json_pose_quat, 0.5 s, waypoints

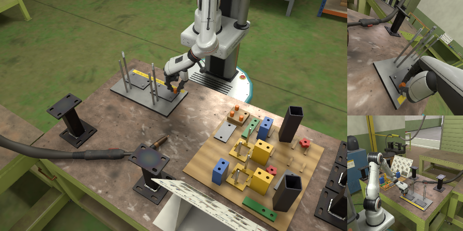R 527 91 51, 2 -5 -100, 51 -86 5, 1, tips 21 51 176, 23 82 177, 9 64 89, -14 60 80, -31 59 72. Base. Camera 1315 675 981, -52 -40 -76, -56 82 -5
{"arm": {"position": [0.527, 0.091, 0.051], "rotation": [0.027, 0.965, 0.262, 0.001], "gripper": 0.001, "thumb": [0.021, 0.051, 0.176], "index": [0.023, 0.082, 0.177], "middle": [0.009, 0.064, 0.089], "ring": [-0.014, 0.060, 0.080], "little": [-0.031, 0.059, 0.072]}, "base": [0.000, 0.000, 0.000]}

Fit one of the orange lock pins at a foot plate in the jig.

{"arm": {"position": [0.526, 0.091, 0.037], "rotation": [0.027, 0.965, 0.263, 0.000], "gripper": 0.000, "thumb": [0.027, 0.087, 0.160], "index": [0.030, 0.047, 0.160], "little": [-0.030, 0.059, 0.072]}}
